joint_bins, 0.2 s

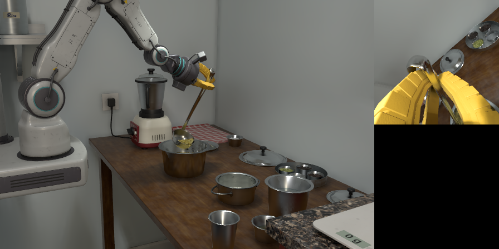R joints -7 25 119 -28 -147, 630 71 338, 89 11 -45, -14 -87 -48, 1. Torso joints 513. Camera -49 -1128 542, 43 87 -25, 90 -44 1

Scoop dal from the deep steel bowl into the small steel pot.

127 126 125 134 126 0 128
